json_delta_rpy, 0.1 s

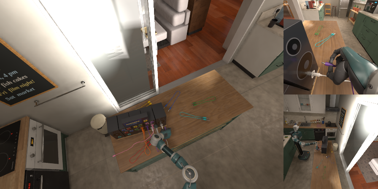R 751 -242 983, 56 -5 -83, -8 -100 0, 1, tips 17 35 106, 21 56 109, 6 45 62, -10 43 56, -22 42 51. Base. Camera 400 -139 2213, 54 4 -84, -14 -98 -14

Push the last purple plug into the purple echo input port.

{"arm": {"position": {"x": -1.3, "y": 18.9, "z": 14.7}, "rotation": {"roll": 0.0, "pitch": 0.0, "yaw": 2.1}, "thumb": {"thumb_x": -0.3, "thumb_y": -3.0, "thumb_z": 2.1}, "index": {"index_x": -0.1, "index_y": 1.9, "index_z": 2.0}}}
